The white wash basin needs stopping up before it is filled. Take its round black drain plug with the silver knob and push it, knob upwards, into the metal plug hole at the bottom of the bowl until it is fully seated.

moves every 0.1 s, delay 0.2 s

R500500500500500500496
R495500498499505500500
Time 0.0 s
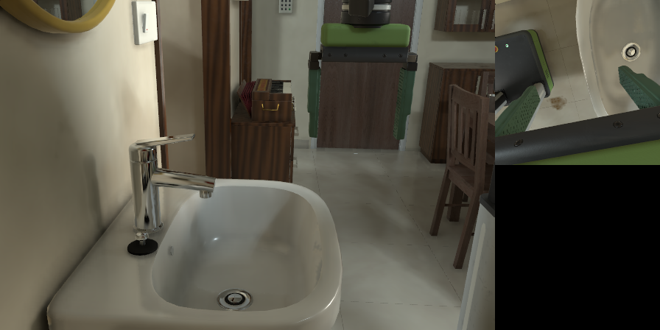C519 R536547409500600500400500508110e561480411

R487500496498512500492
R474500494497523501500
R462500492496533501492
R453499492495540502500
R449499493495543503493
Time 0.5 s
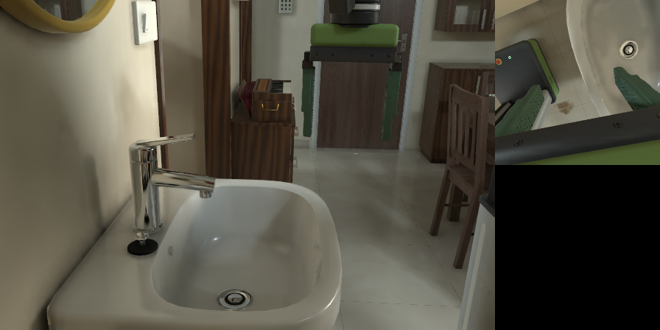C519 R529547408499600497405500530090e554480411

R448499496495544504500
R447498497495544505492
R447498499496545506500
R447498500496545506492
R447498501497545506500
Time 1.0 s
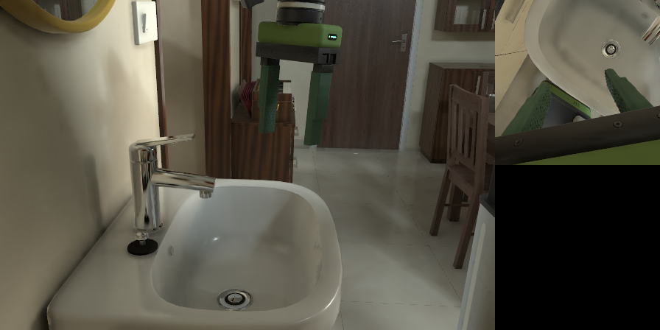C519 R507546406491599493442500581075e538480412

R447497502498544507492
R447497503499544507500
R448497504500545507500
R448496505501545507500
R449496506502545507500
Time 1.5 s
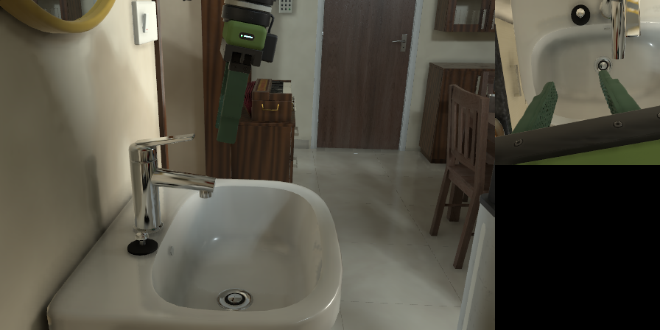C519 R484545407480598501504500600059e523480409

R451496507502542507500
R456496506502539506500
R464497505502532505500
R473497504502525503500
R483498503502516502500
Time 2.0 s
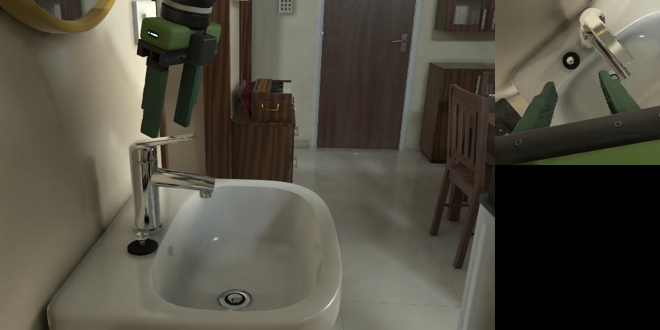C519 R464544410477596517560500580059e504480401

hold
R497499501
hold
hold
hold
R500504499e501504500
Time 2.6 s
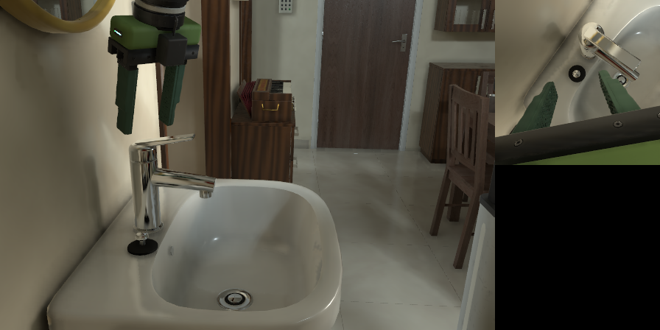C519 R460544411478595522571500571059e499480399

R500510499e501510500
R500518499e501518500
R500525500e500523501
R500532500e498527502
R500534500e498528503
R500534500e498529502
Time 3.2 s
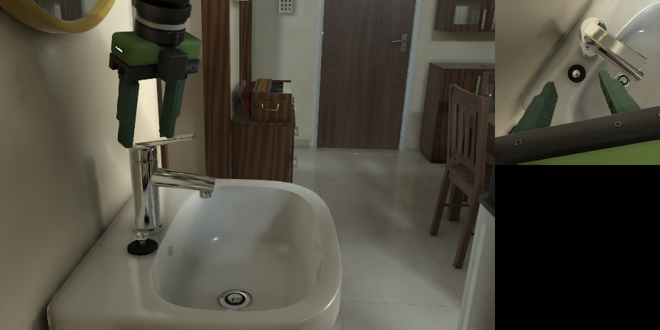C519 R460551411478595522571500571059e499487399

R500534500e499528502
R500533500e500528501
R500534500e500528501
R500534500e500528501
R500534500e500528500
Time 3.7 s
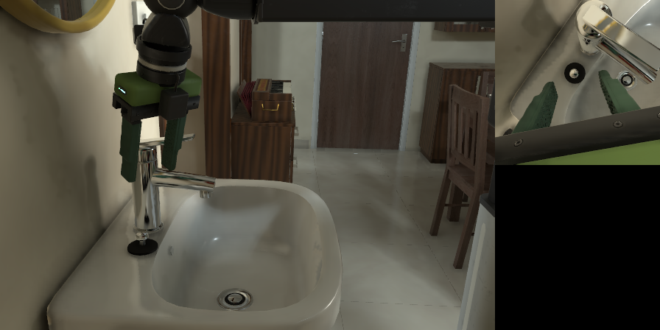C519 R460564411479596521571500571059e499500400

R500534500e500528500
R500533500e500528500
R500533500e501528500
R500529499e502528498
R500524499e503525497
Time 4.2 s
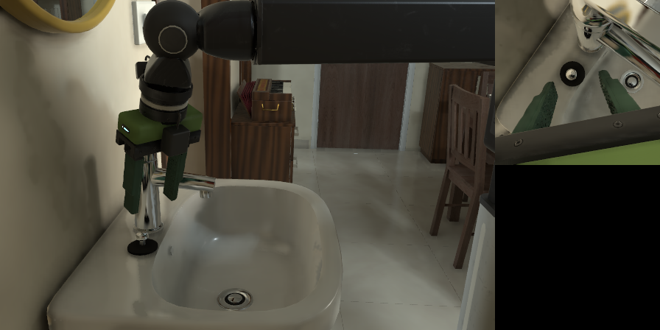C519 R460576411479596521571500571059e499512400

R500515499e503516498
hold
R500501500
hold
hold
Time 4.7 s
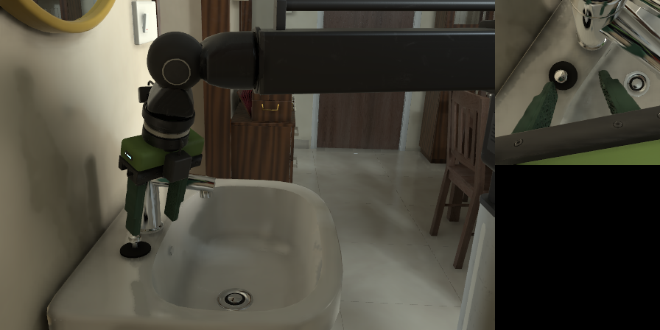C519 R460583411478595522571500571059e499519399

R495500497500495500500
R490500495500490500500
R484500492500485500500
R480500491500482500500
R478500490500480501500
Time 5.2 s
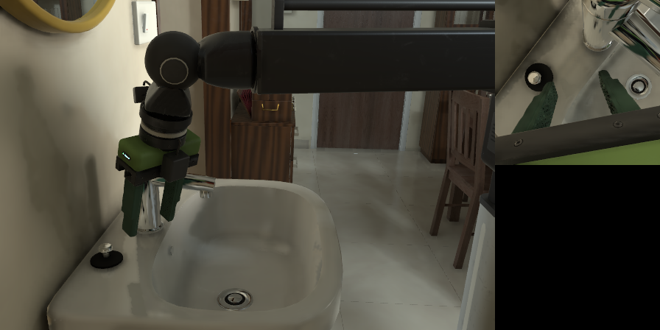C519 R457583410476595520564500577059e498519399

R478500489500479501500
R479500489500479500500
R479499489500480500500
R482499490500482500500
R485499492500486501500
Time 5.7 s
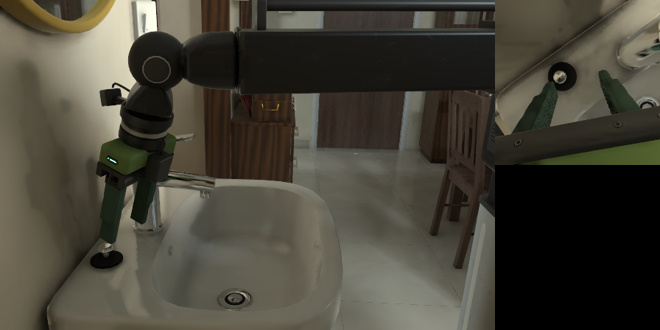C519 R448583405472595512538500592059e492519400

R491500495500491501500
hold
hold
hold
R498500498499500499500
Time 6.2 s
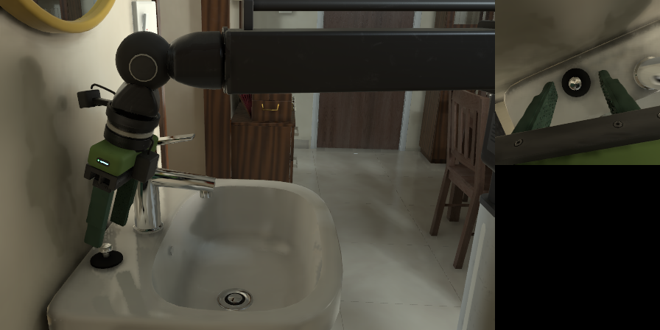C519 R444583403470595508526500597059e489519400

R495500496
hold
hold
hold
R500500499
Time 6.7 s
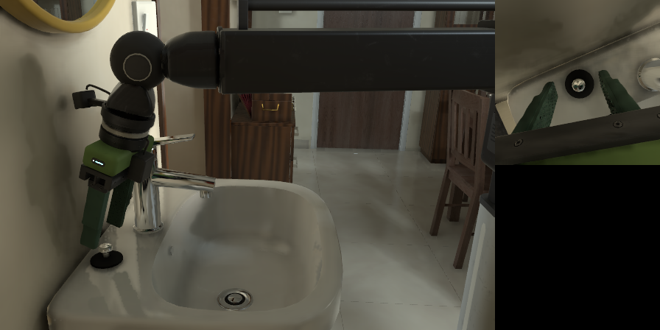C519 R443583402470595507526500597059e487519400

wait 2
R500500500
hold
R500505500e500505500
R500513500e500513499
R500520500e500520499
R500522500e500522499
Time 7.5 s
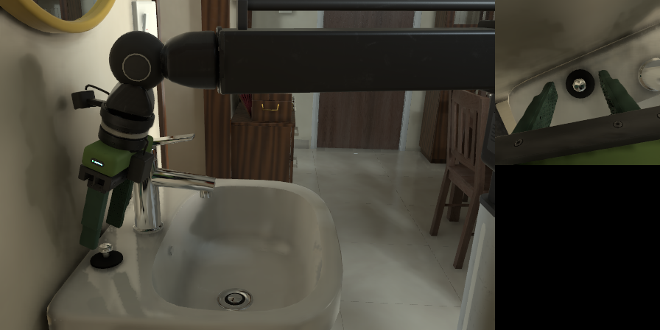C519 R443583402470595507526501597059e487520400

R500516500e500516499
hold
hold
hold
R500500500500500500460
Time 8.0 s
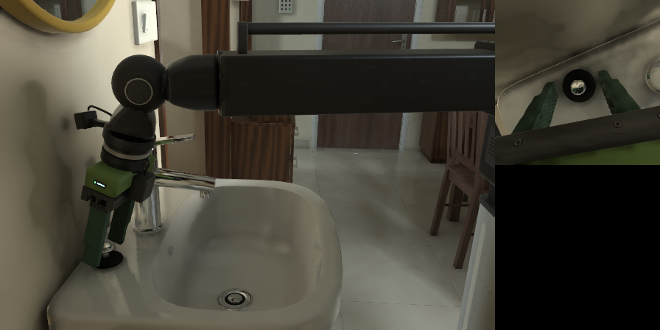C519 R443590402470595508526500597059e487526400

R500500500500500500460
R500500500500500500460
R500500500500500500461
hold
hold
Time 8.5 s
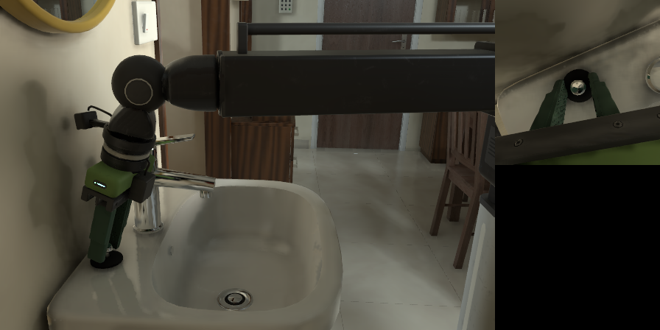C519 R443590402470595508526500597020e487526400

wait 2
R500498500
R500492500e500492499
R500484500e500484499
R500480500e500480499
R500482499e500483499
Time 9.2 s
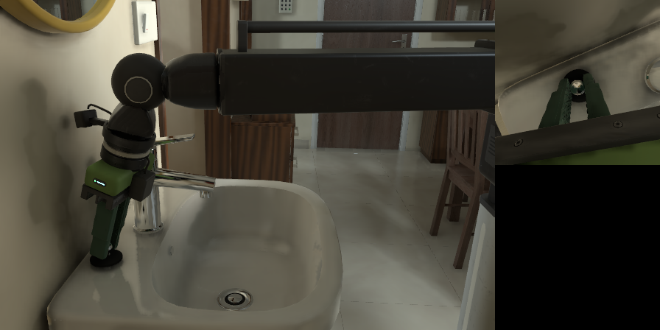C519 R443588402470595508526500597019e487524400

hold
hold
hold
hold
R511500501
R524500501
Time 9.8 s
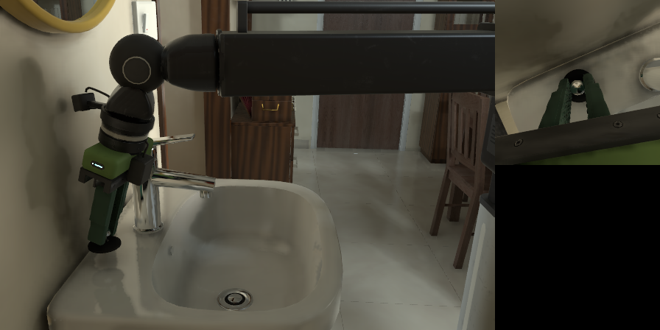C519 R443583402470595508526500597019e487520400

R542500503
R554500504
R562500506
R564500509
R564500513
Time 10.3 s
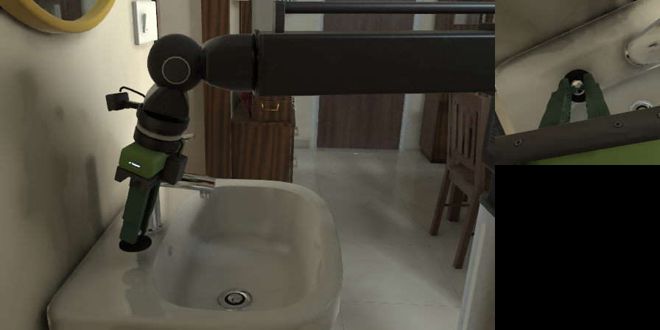C519 R459583403470595507526501597019e504520401

R562500518
R558500526
R552500534
R538500541
R523500544
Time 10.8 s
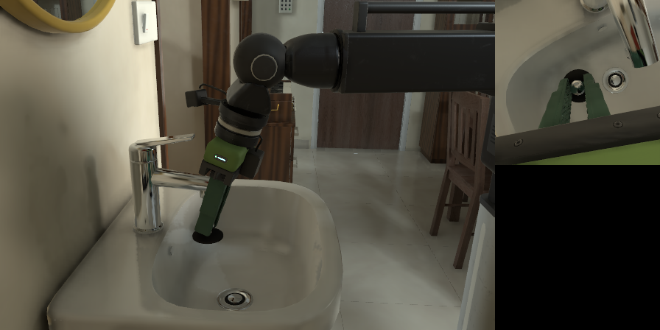C519 R485583412470595507526501597019e530520409

R508500538
R500500529
R497500517
R498500508501500500500
hold
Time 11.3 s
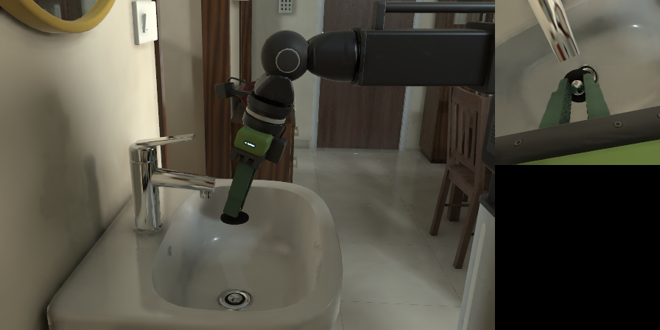C519 R490583426470595507526501597019e535520421

hold
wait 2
R500503499e501503499
R500509499e501509499
R500517500e501517500
R500524500e499523500
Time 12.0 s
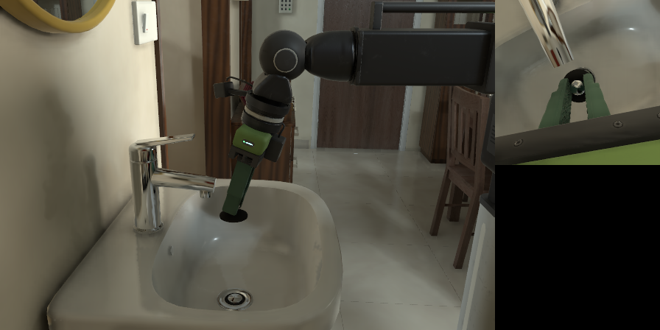C519 R490584427470595508526500597019e535521421

R500531500e498527501
R500535500e496528501
R500535500e496529501
R500534500e498528500
R500534500e499528500
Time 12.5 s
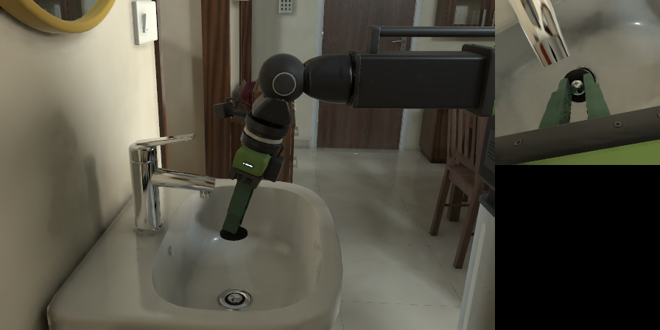C519 R490595427471595508526500597019e534532422

R500533500e500528500
R500534500e500528500
R500534500e500528500
R501533500e500528500
R500534500e500528500
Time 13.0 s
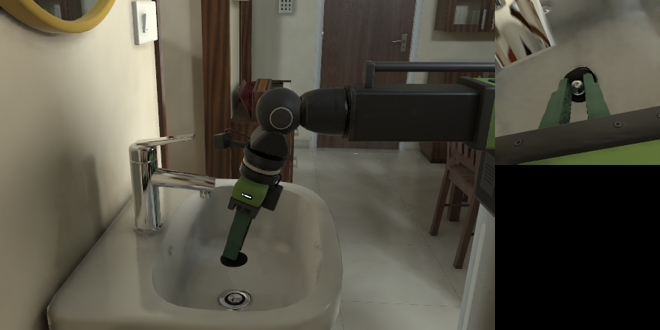C519 R490607427472596508526500597019e534544422

R500533500e500528500
R500531499e500528499
R500527499e504528499
R500520499e504521499
hold
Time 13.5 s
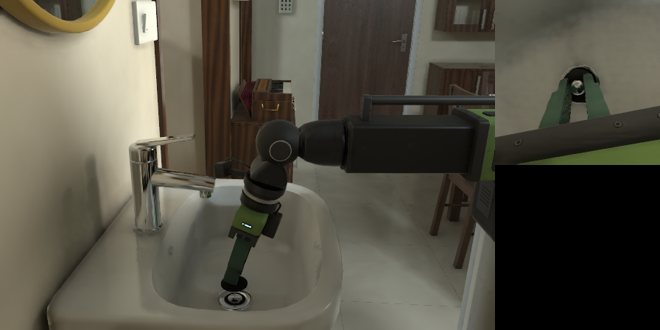C519 R490620427471595508526500597019e535557422

R500503500
hold
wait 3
R500501500
R500502500
R500504500
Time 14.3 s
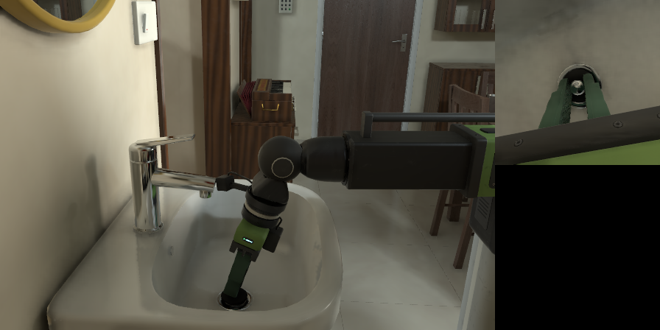C519 R490623427470595508526500597019e535560421

R500504500
R500505500
R500505500
R500500500e500500500
hold
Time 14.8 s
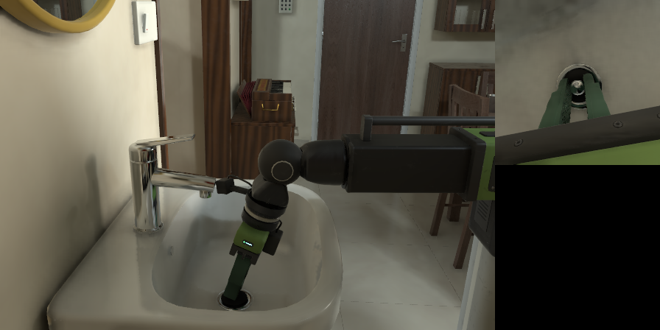C519 R490625427470595508526500597019e535561422

hold
hold
hold
R500500500500500500525
hold
hold
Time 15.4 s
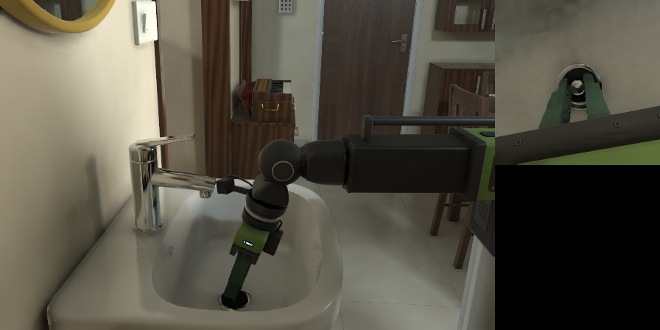C519 R490625427470595508526500597020e535561422

hold
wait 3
R500496500e499496500
R500490500e499490500
R500482500e499483500
R500475499e500477499
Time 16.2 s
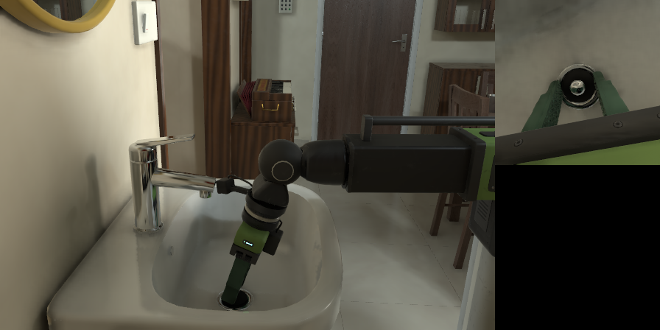C519 R490624427470595508526500597044e535560422

R500469499e502473499
R500465499e504472499
R500465500e504471499
R500466500e501472500
R500466500e501472500
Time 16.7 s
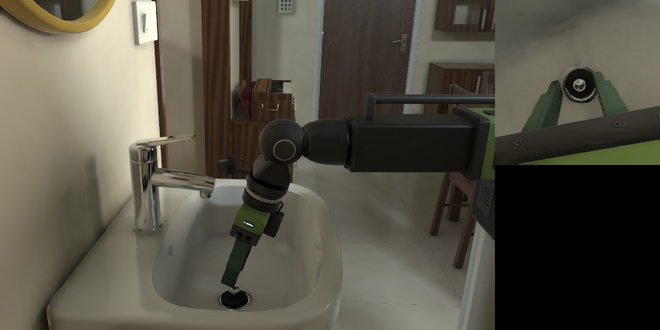C519 R490613427469595508526500597044e536549421

R500467500e500472500
R500466500e500472500
R500466500e500472500
R500466500e500472500
R500466500e500472500
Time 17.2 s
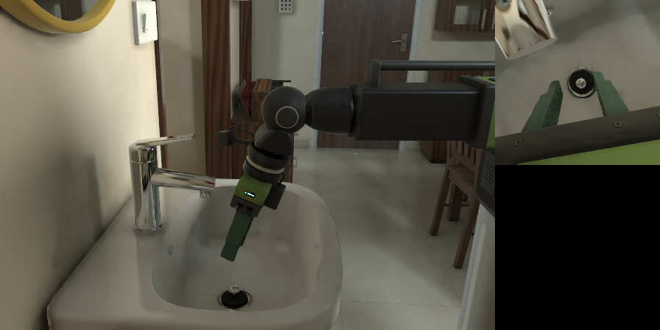C519 R490601427468595508526500597044e536536421

R500466500e500472500
R500467500e500472500
R500470499e497472500
R500476499e495475500
R500485500e496484500
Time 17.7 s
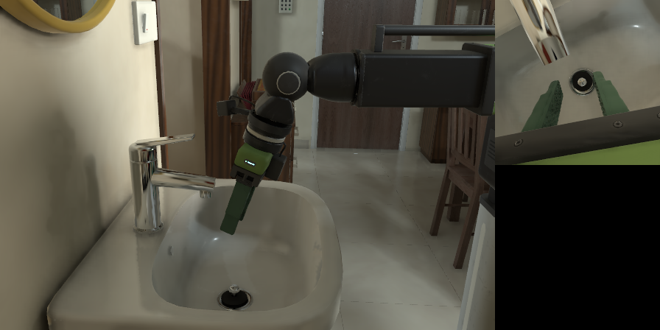C519 R490588427469595508526500597044e536524421

hold
hold
hold
hold
hold
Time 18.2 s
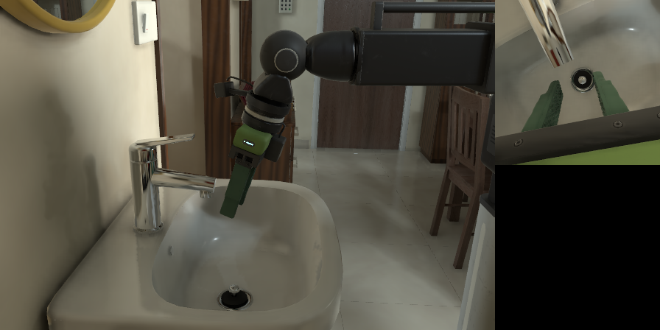C519 R490583427470595508526500597044e535520422

hold
hold
hold
hold
hold
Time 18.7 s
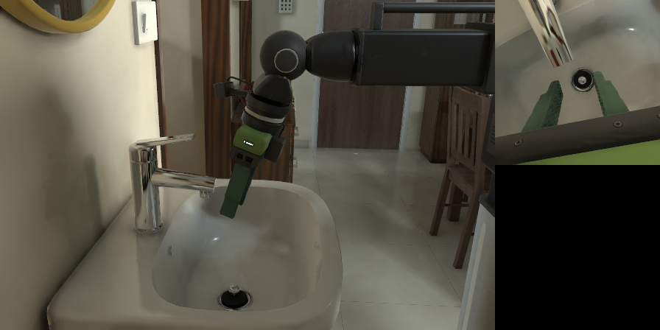C519 R490583427470595508526500597044e535520422

hold
hold
hold
hold
hold
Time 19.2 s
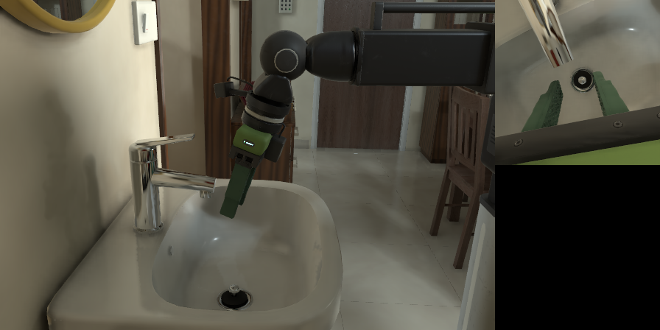C519 R490583427470595508526500597044e535520422

done
